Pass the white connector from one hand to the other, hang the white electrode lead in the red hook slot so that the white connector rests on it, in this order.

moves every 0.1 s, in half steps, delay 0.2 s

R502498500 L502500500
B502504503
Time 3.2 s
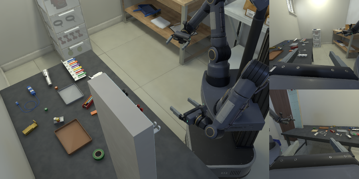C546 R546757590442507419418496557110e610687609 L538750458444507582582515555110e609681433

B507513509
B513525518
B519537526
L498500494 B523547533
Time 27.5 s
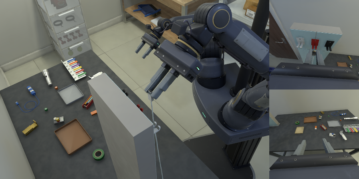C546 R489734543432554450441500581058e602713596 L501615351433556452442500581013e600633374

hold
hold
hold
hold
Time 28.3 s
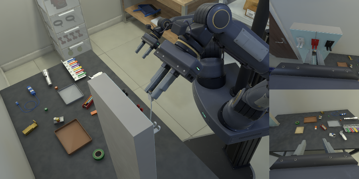C546 R489734543432554451441500581058e602713596 L501615351433556452442500581013e600633374

hold
hold
hold
hold
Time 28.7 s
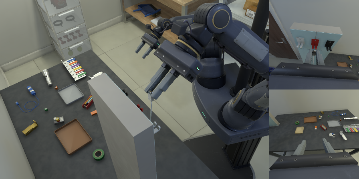C546 R489734543432554451441500581058e602713596 L501615351433556452442500581013e600633374

hold
hold
hold
hold
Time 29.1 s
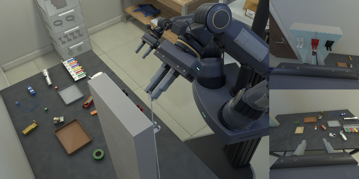C546 R489734543432554451441500581058e602713596 L501615351433556452442500581013e600633374

hold
hold
hold
hold
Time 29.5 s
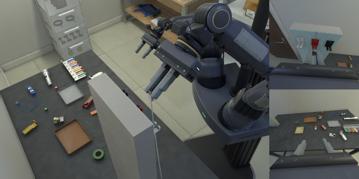C546 R489734543432554451441500581058e602713596 L501615351433556452442500581013e600633374

hold
hold
hold
hold
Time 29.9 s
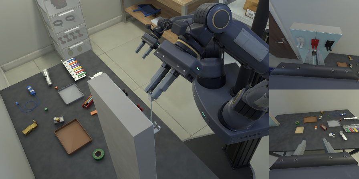C546 R489734543432554451441500581058e602713596 L501615351433556452442500581013e600633374

hold
hold
hold
hold
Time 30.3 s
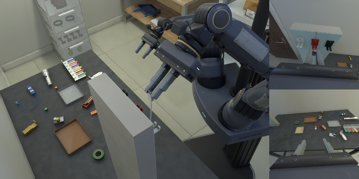C546 R489734543432554451441500581058e602713596 L501615351433556452442500581013e600633374

hold
hold
hold
hold
